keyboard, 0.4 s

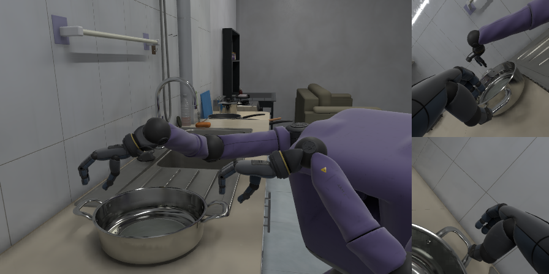R -287 297 779, -41 91 -7, -90 -41 -14, 34, tips 17 15 105, 26 65 107, 7 65 107. L 57 309 720, -49 87 5, 87 49 -7, 34, tips 17 -15 105, 26 -65 106, 7 -65 106. Camera 437, 0 23 97, 100 2 0

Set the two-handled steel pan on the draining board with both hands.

R> a29 f22 s14 e5 L> a9 f21 w4
